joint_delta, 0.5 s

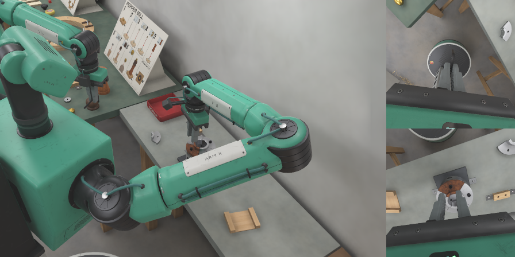R joints 118 41 -110 119 -71 79 -81, 480 -153 1043, -2 1 -100, 46 89 0, 22. L joints 131 52 -110 137 -64 82 100, 367 199 1085, 0 0 -100, 36 -93 0, 4. Torso joints 614. Base. Camera -237 -661 1855, 61 43 -66, 61 -79 5

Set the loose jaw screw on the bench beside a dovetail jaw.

R495495495505484492502500 L514527487506504513531496 B500500500
